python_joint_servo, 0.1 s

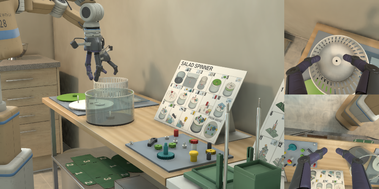R joints 105 2 -116 63 -73 25 25, 469 -130 251, -1 0 -100, -60 80 1, 22, tips 0 -19 146, 0 19 146. L joints 89 68 -126 67 -40 -13 -121, 407 697 134, 28 41 -87, 82 -58 0, 58, tips 0 37 137, 0 -37 137. Torso joints 637. Base. Camera 759 -1626 500, -7 98 -21, 100 7 -1
right.servo_j([1.828, 0.028, -2.023, 1.098, -1.281, 0.432, 0.430])
right.gripper.move(0.022)
right.move_thumb(0.000, -0.019, 0.146)
right.move_index(0.000, 0.019, 0.146)
left.servo_j([1.557, 1.187, -2.202, 1.177, -0.690, -0.225, -2.120])
left.gripper.move(0.058)
left.move_thumb(0.000, 0.037, 0.137)
left.move_index(0.000, -0.037, 0.137)
torso.move(0.637)
base.move(0.000, 0.000, 0.000)

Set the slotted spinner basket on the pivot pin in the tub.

right.servo_j([1.828, 0.027, -2.024, 1.096, -1.281, 0.433, 0.429])
right.move_thumb(0.000, -0.020, 0.146)
left.servo_j([1.563, 1.181, -2.197, 1.208, -0.699, -0.245, -2.114])
left.move_thumb(0.000, 0.038, 0.136)
